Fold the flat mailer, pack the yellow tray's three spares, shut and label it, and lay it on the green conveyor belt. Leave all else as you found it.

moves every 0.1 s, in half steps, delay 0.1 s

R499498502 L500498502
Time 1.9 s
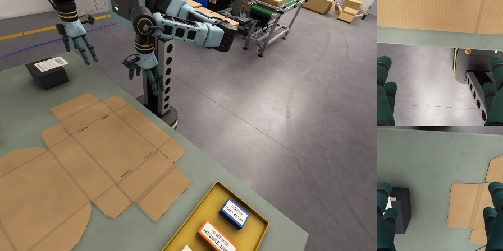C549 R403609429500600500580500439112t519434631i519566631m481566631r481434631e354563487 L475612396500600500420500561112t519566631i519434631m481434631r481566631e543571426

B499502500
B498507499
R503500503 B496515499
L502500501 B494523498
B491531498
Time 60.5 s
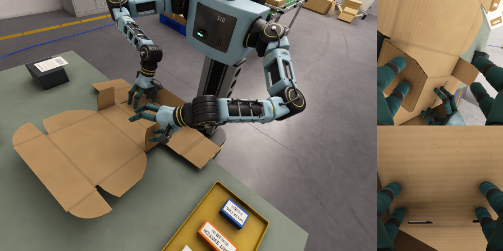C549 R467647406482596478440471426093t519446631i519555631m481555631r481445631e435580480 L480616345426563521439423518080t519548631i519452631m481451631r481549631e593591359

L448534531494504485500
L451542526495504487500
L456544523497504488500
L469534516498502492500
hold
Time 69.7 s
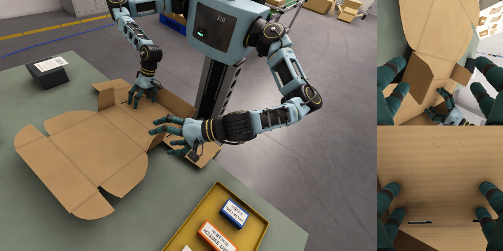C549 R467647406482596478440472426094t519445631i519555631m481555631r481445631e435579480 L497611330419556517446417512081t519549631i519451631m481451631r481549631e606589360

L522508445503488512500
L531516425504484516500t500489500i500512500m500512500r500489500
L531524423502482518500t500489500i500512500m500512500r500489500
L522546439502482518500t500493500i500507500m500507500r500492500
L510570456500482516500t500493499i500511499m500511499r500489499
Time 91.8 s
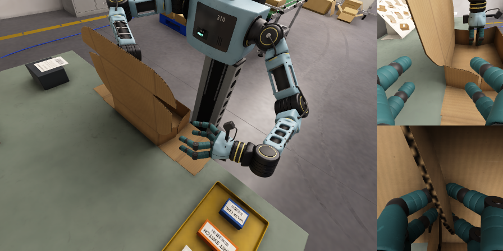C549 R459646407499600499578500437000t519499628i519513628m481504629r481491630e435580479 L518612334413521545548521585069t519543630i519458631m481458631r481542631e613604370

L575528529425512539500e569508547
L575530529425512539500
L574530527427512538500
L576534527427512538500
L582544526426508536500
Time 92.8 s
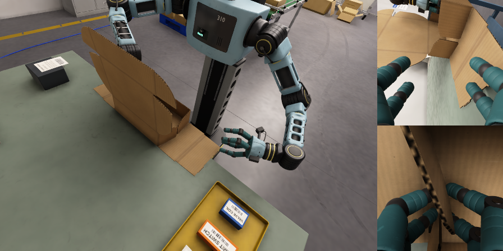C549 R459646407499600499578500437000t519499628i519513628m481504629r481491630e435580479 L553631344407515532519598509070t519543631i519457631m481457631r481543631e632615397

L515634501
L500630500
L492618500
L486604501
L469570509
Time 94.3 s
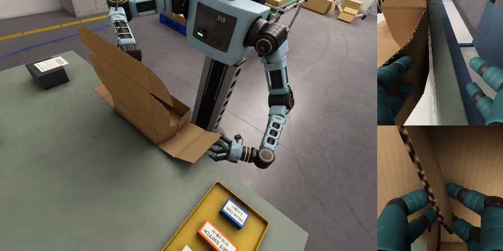C549 R459646407499600498578500437000t519499628i519513628m481504629r481491630e435580479 L541651355405513529512599496066t519543631i519461631m481457631r481543631e625624405

L442454543503508505500i500493500
L447456537500512502500i500492500e498498490
L452454532497518497500i500492500
L460446524493528487500i500492500
L465440519488538476500
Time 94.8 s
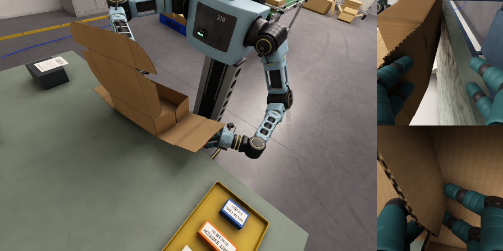C549 R459645407499600499578500437000t518497629i519511626m481501627r481488631e435579479 L530640363407510536509600496067t519543631i519459632m481457631r481543631e624625405

L466438521481542465500i500493499
Rt500511494i500493498m500487494 L463442525473542457500
L456452533466534451500
R504526499504500501500 L450462539460526444500i500491499
L445476544455514439500
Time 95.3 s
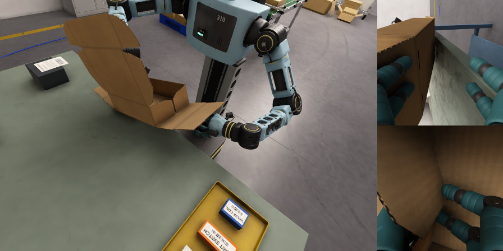C549 R459645407501600498577498437000t518495629i519508625m481500626r481487631e435579480 L523629369426537556529593477067t519543631i519459631m481459631r481543631e622616387

L443486546448506436500m500497500
L445496544443500435500i500489499m500494500
R505530497 L448502541441498434500m500491500
L455508534439498432500i500484500m500485501
L460512530439500432500i500483500m500482501e360464449
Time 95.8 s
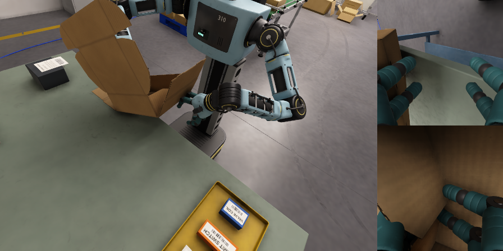C549 R459644407506600495578492438000t518496628i519510624m481503627r481489630e434580483 L516626376455580539561559447063t519543631i519463630m481469630r481543631e609607371

R494504499500500502500 L494502499505500503500t500497500i500487499m500483500r500497500e512502505 B500500500
Li500489499m500482499 B500500501
L501506494515502513500m500485498
R509508496 L506500492515502513500i500498499
Li500505500
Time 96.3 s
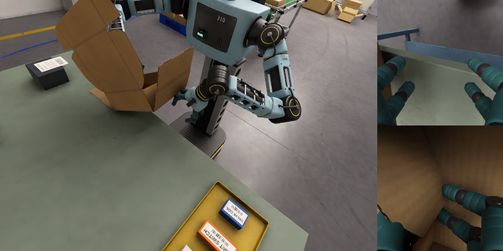C549 R456644408513599490578484440000t518496628i519510625m481502628r481489630e433580487 L513627377463588531567548443074t519540631i519450631m481457632r481541631e605606368

Li500509500m500495498
Li500509501m500496499
L499498504m500497499
R504510501509502510500 L509502496512502514500m500498499
R506512501511502512500 L525504484528502532500m500499499e555514534
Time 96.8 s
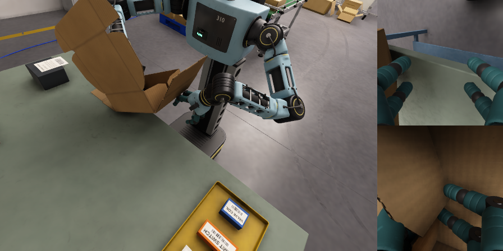C549 R457644407511599491578486439000t518497628i519511626m481503628r481489631e433580486 L515626376460584535564554445065t519540631i519458631m481455631r481540631e608606369

R508514500512504514500 L538506470540502546500i500501500m500499499
R510516500512504514500t501510496i500489497m500483491 L544508461545500551500m500499499
R510518500509504512500 L546514458543498549500m500499499
R508518500509502510500 L544520459538498546500m500499500
R508518500506502509500t501510494i500490497m500485492 L541530464533496542500m500499500
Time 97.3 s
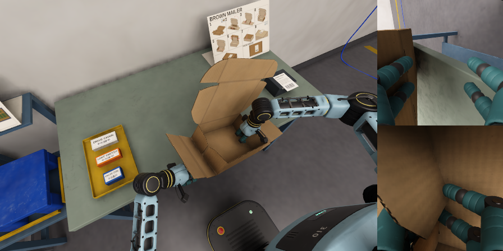C560 R561686343494600497412493453000t518496629i519510626m481501628r481489631e639621336 L504669299571562534445579472064t519540631i519460631m481458630r481540631e472651205

R498520494504502492500 L455536476524494458500
R500520493504504492500 L461542477520492463500m500498500
R499520491504504492500 L462542478516490468500
R499522491504502492500 L463544480512490476500
R499522491502502493500i500492498 L463544480510490480500m500498501
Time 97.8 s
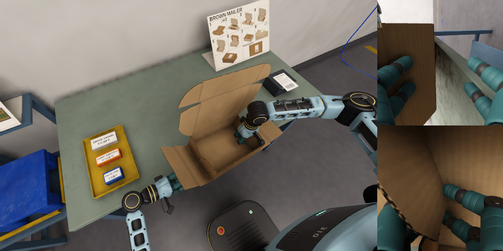C560 R560688343501600501411501455000t518496629i519510626m481502628r481489631e635621337 L494675294585527545476596487064t519540631i519460631m481460630r481540631e479658199

R499524491502502493500 L462540478508488484500
R499526491502502493500 L461538477507488485500
R499524491501502494500 L458532476506488488500
R500524493 L455528476504488492500
L452520475504490495500m500499500
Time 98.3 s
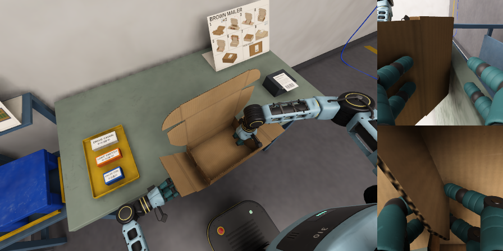C560 R559689342506600505410507457000t518497629i519511627m481502628r481489630e632621337 L485683289584513553489599492064t519540631i519460631m481460631r481540631e483661199

L452514475502490499500
L464508481m500501500
hold
hold
hold
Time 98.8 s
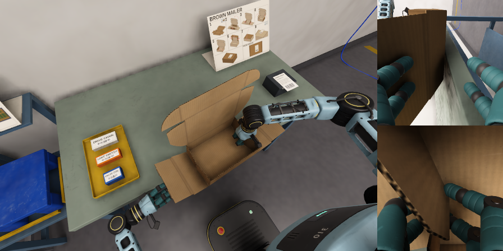C560 R559689342506600506410508457000t518497629i519511627m481502628r481489630e631621337 L477686285580511558492599493063t519540631i519460631m481459631r481540631e483661199

hold
R501526494 Lt500503500i500497500m500497500r500503500
R501528494 L501498502
L512486506500496500500
L525472511498490501500i500497500m500499500e510494466
L535462514498488501500i500497500e513494456
L539458516500490503500e511494460
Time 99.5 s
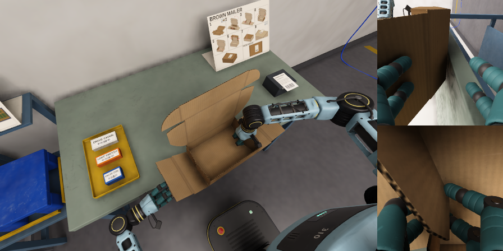C560 R559689342507600506410508457000t518497629i519511627m481502628r481489630e631621337 L479683286578512561491599492068t519543631i519458631m481457631r481543631e483660197

L539458519500496500500
L539460523500502500500i500498500
L539462526500506500500
L540464528500508503500
L541466529496510505500
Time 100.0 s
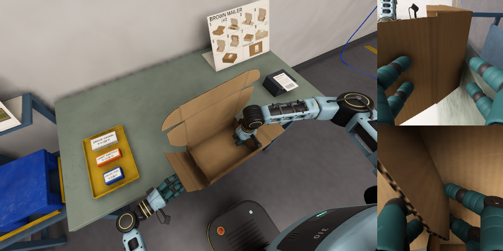C560 R559689342507600506410508457000t518497628i519511627m481502628r481489630e631622337 L487674290578513562490599492069t519543631i519458631m481457631r481543631e484659192

L542468531495512506500i500497500
L544472533491512511500
L546478533487512517500
L548484535481510529500
L546488533478506534500i500498499
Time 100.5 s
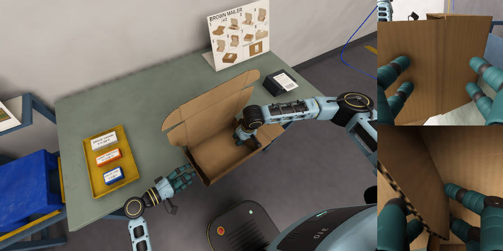C560 R559689342507600506410508457000t518497628i519511627m481502628r481489630e631622337 L496669296581523554482597487070t519543631i519456631m481457631r481543631e481658196

L532492524483502527500i500499499e466468515
hold
L505500504496500505500i500501500
Li500502501
hold
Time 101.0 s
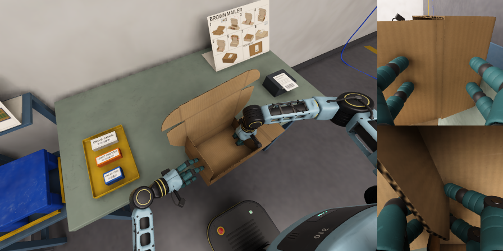C560 R559689342506600506410508457000t518497628i519511627m481502628r481489630e631621337 L501668300578539550468592479072t519543631i519455630m481457631r481543631e475653198

hold
hold
Li500502500
L502500503
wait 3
L517500513485502523500
L535498521471502546500i500501500
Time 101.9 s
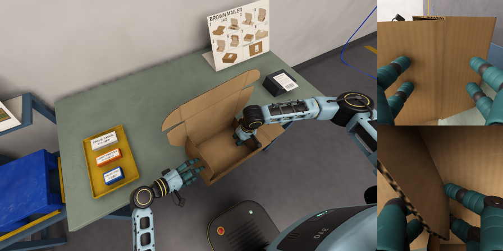C560 R559689342506600506410508457000t518497628i519511627m481502628r481489630e631621337 L501668300578539550468592479069t519543631i519457631m481457631r481543631e475653199

L547498530460502564500
L550500531458500568500i500499500
L544502530457500571500i500499500m500499500
L537504527457498571500
L525506521457498571500
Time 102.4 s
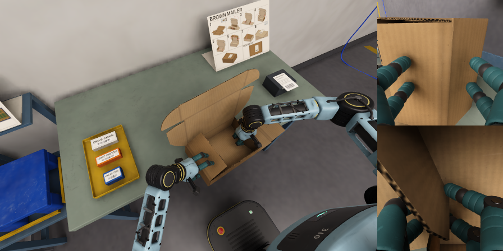C560 R559689342507600506410508457000t518497629i519511627m481502628r481489630e631621337 L510669304555576533436565459069t519543631i519457631m481458631r481543631e468647214

L518506514459500567500
L509504509469500550500
hold
hold
hold
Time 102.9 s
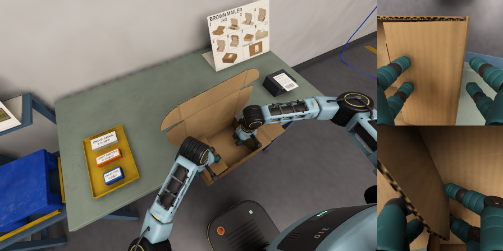C560 R559689342506600505410508457000t518497628i519511627m481502628r481489630e631621337 L512670307519597512418522448070t519543631i519457631m481457631r481543631e470644237

hold
L497516502493500510500t500495500i500505500m500505500r500495500
L495528506487500519500e502484526
L493538508485500521500t500495500r500495500e498472531
L489542508487500519500t500495500i500505500m500505500r500495500e496472525
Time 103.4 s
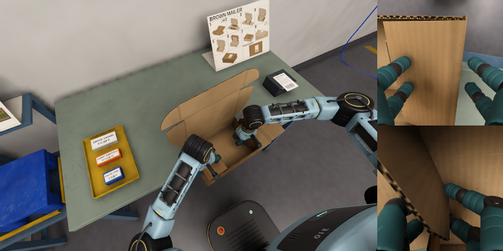C560 R559689342506600505410508457000t518497628i519511627m481502628r481489630e631621337 L512671307513599508417516447065t519539631i519458631m481458631r481540631e470643239

L488538507489500515500t500495500i500505500m500505500r500495500e500484520
L488534507491500514500t500495500i500501500m500501500r500495500
L488530507493500510500t500495500i500499500r500495500
L488528507t500495500m500499500r500495500
L486526505t500495500r500495500
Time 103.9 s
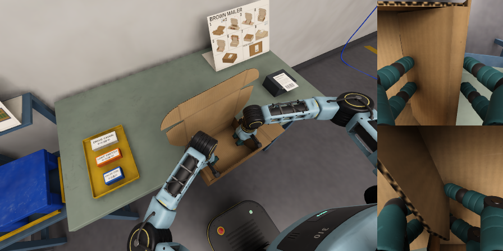C560 R559689342506600505410508457000t518497628i519511627m481502628r481489630e631622337 L510679308502600500416501446055t519532631i519461631m481461631r481534631e471639244

L486522505t500495500r500495500
L488518507t500495500r500495500
L488516507t500495500r500495500
L488512507t500495500r500495500
L486510505t500495500r500495500
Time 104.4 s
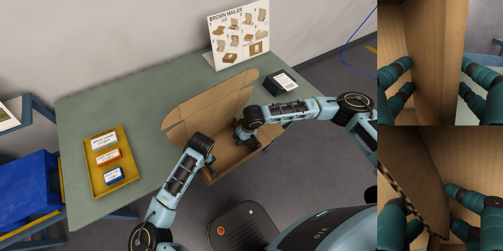C560 R559689342506600505410508457000t518497628i519511627m481502628r481489630e631622337 L507683309501600499416500446050t519525631i519459631m481459631r481527631e471640243

L487508502t500495500r500495500
L490506500t500495500r500495500
L493504500t500495500m500501500r500495500
L494502499t500495500r500495500
Lt500495500r500495500
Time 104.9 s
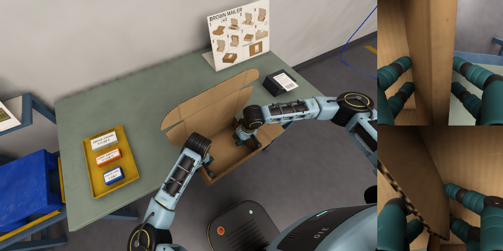C560 R559689342506600505410508457000t518497628i519511627m481502628r481489630e631622337 L505684309501600499416500446042t519517631i519459631m481459631r481520631e470640243

Lt500495500r500495500
L497500500t500501500i500501500m500501500r500495500
Lt500501500r500495500
Lr500495500
Lt500495498i500507500m500507500r500494497
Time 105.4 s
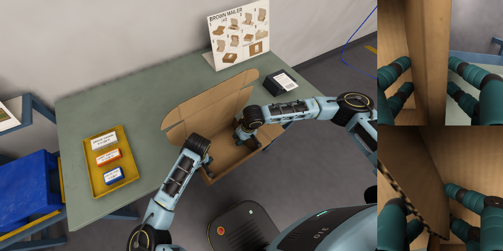C560 R559689342506600505410508457000t518497628i519511627m481502628r481489630e631622337 L504684309500600499416500446041t519515631i519458631m481458631r481513632e470640242

Lt500486494i500524497m500524497r500480490
Lt500478489i500538491m500538491r500469480
Lt500478488i500538489m500538489r500466477
Lt500478489m500527490r500467478
Li500522490m500522490r500470480
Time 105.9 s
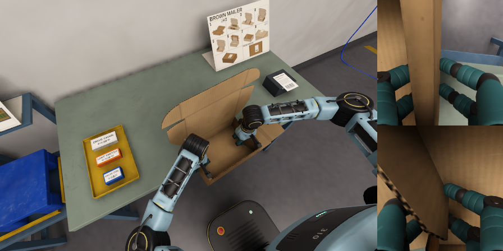C560 R559689342507600505410508457000t518496629i519511627m481501628r481488630e631622337 L503684308500600499416500446007t519504627i519482628m481481628r481504627e470640242

hold
Lt500481490m500523490
Lt500481489i500523490r500470479
hold
R504528495
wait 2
R504524495494502502500 L508500511502504499500
R504522495496504501500 L506500515502506499500
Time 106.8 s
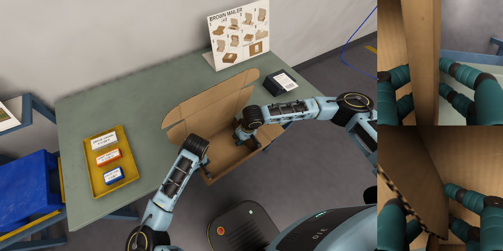C560 R559689342507600505410508457000t518496629i519511627m481501628r481488630e631622337 L503684308500600499416499446006t519504628i519481628m481481628r481503629e470640242

R504520495496506501500 L503500520502508499500
R504520495496508501500 L502498523502510499500
R504520495496510501500 L500498524502510499500
R502520493496510501500 L500498524502510499500
R502520493496508501500 L501498522502510499500
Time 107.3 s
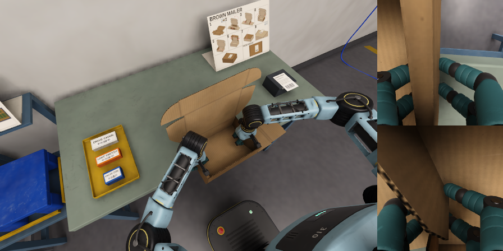C560 R559689342507600505408508462000t518496629i519511627m481501628r481488630e631622337 L501685311500600499413500450006t519503628i519481629m481481628r481503629e470639243

R502520493496508501500 L503498518500508500500
L505498514500506500500
hold
hold
L510500503502502499500
